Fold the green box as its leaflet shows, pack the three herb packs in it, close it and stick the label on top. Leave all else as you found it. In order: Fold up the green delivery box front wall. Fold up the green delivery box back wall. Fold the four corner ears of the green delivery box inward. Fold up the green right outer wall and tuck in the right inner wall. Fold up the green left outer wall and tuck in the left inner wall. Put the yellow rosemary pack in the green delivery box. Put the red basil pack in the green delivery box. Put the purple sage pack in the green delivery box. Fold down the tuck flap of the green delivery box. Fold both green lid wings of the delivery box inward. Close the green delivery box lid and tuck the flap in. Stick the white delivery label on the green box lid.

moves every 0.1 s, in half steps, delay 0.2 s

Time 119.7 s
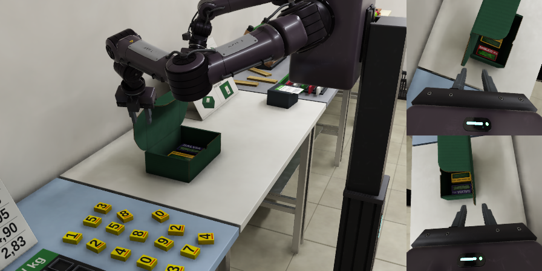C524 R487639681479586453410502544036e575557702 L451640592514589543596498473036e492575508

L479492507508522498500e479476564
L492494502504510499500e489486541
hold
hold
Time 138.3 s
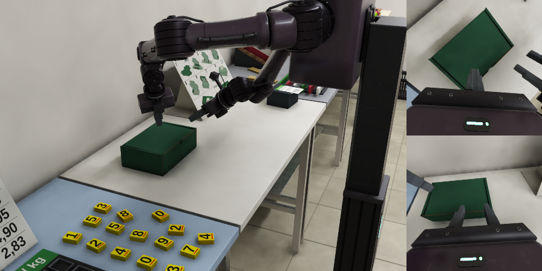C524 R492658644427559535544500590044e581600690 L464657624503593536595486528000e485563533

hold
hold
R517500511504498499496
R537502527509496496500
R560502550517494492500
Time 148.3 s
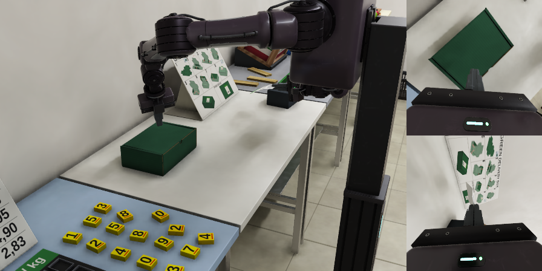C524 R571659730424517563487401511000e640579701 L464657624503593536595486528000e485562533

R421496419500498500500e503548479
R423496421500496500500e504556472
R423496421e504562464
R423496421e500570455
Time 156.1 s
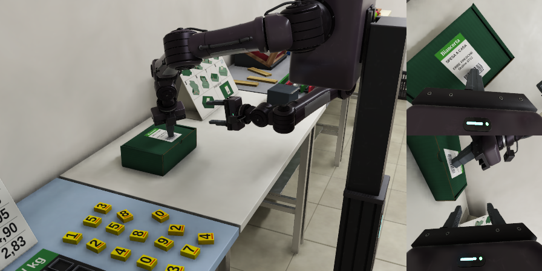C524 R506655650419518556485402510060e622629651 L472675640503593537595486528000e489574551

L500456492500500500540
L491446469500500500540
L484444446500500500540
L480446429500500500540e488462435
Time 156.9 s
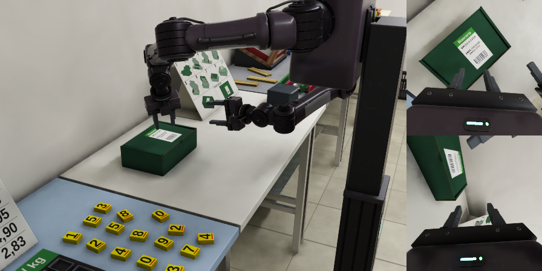C524 R506655649419518556485402510060e622629651 L467657623503593537595486528059e485562529

L486464448
L492480471
L500494492
hold
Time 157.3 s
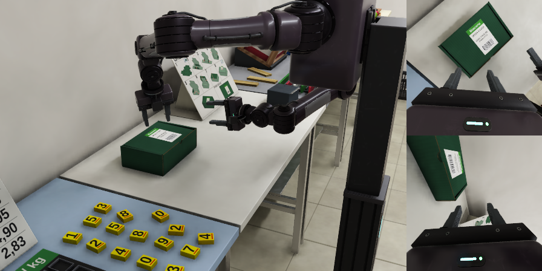C524 R506655649419518556485402510060e622629651 L463648609503593537595486528060e487558518

hold
L502498502
hold
hold
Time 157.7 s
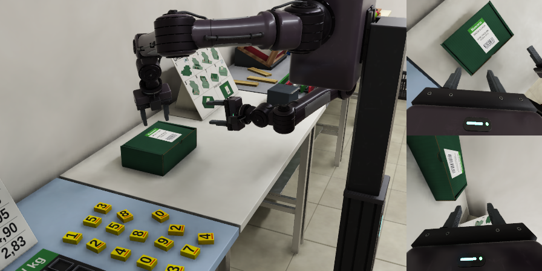C524 R506655649419518556485402510060e622629651 L463648609503593537595486528060e487558518

hold
L503498503
hold
L502500502
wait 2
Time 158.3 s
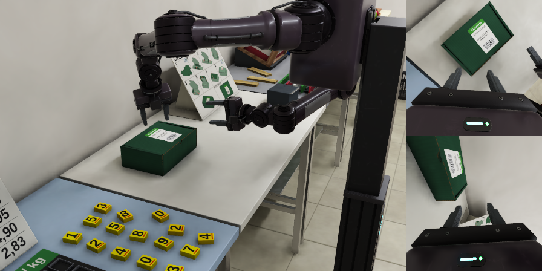C524 R506655649419518556485402510060e622629651 L463648609503593537595486528060e487558518

hold
hold
hold
hold
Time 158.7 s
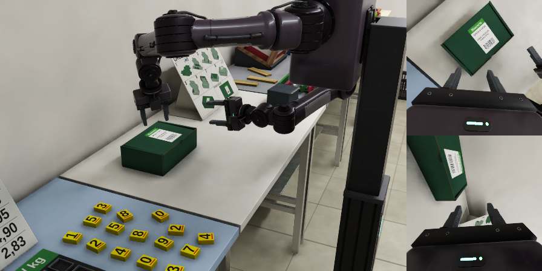C524 R506655649419518556485402510060e622629651 L462648609503593537595486528060e487558518

hold
hold
hold
hold
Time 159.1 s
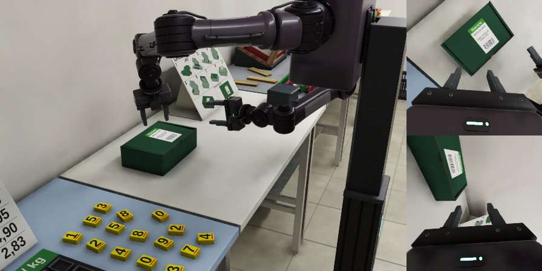C524 R506655649419518556485402510060e622629651 L462648609503593537595486528060e487558518

done
